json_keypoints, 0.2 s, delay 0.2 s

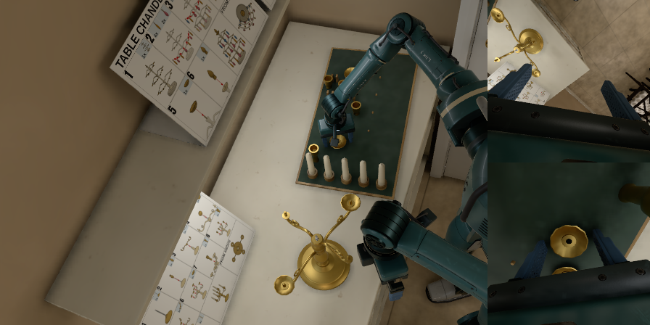R 327 -501 25, 0 -1 -100, 99 -11 0, 73. L 398 122 582, 0 0 -100, 0 100 0, 110. Base. Camera 525 443 1626, 7 -52 -85, -95 22 -21
{"right": {"points": [326.7, -500.8, 145.3, 280.8, -496.4, 25.3, 372.8, -506.5, 25.4]}, "left": {"points": [398.4, 122.2, 701.5, 398.4, 187.1, 581.5, 398.5, 57.1, 581.6]}, "base": [0.0, 0.0, 0.000]}

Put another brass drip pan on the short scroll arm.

{"right": {"points": [326.8, -500.3, 145.1, 300.8, -498.1, 25.0, 353.1, -503.8, 25.1]}, "left": {"points": [398.3, 122.2, 701.6, 398.3, 187.1, 581.5, 398.4, 57.1, 581.6]}, "base": [-0.1, 0.0, 0.000]}
